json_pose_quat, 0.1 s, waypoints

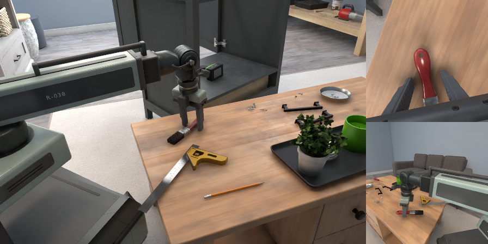R 507 -320 439, 10 -2 -100, -13 -99 0, 56. Camera -276 -731 994, 74 42 -52, 47 -88 -5
{"arm": {"position": [0.507, -0.320, 0.439], "rotation": [0.005, 0.997, -0.066, 0.049], "gripper": 0.056}}

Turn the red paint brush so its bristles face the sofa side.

{"arm": {"position": [0.508, -0.320, 0.439], "gripper": 0.016}}
